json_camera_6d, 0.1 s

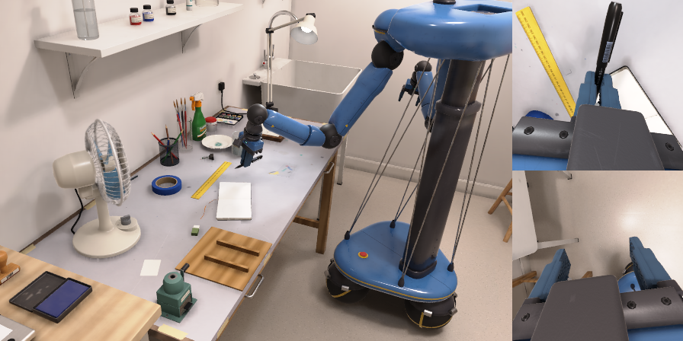R 807 -371 2355, -4 58 82, 94 31 -17, 80. L -41 -32 1737, -20 76 62, 64 58 -51, 9. Base. Camera 1660, 2 -87 -48
{"right": {"position": [0.807, -0.371, 2.355], "rotation": [0.352, -0.756, 0.552, 0.935, 0.307, -0.175], "gripper": 0.080}, "left": {"position": [-0.041, -0.032, 1.737], "rotation": [0.743, -0.294, 0.601, 0.638, 0.581, -0.505], "gripper": 0.009}, "base": [0.000, 0.000, 0.000]}

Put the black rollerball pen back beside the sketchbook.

{"right": {"position": [0.807, -0.371, 2.356], "rotation": [0.352, -0.756, 0.552, 0.935, 0.307, -0.175], "gripper": 0.080}, "left": {"position": [-0.047, -0.010, 1.715], "rotation": [0.762, -0.236, 0.603, 0.631, 0.477, -0.611], "gripper": 0.000}, "base": [0.000, 0.000, 0.000]}
